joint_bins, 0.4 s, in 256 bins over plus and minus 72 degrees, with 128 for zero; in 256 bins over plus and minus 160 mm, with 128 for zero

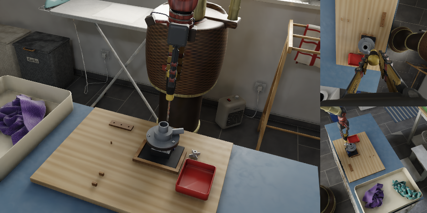R joints -19 13 29 94 -4 44 -87, 558 166 295, 1 -5 -100, -95 -32 0, 31. Torso joints 413. Camera 1292 459 759, -74 -33 -59, -44 90 4

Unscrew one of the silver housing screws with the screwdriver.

130 131 127 124 132 133 215 0 128
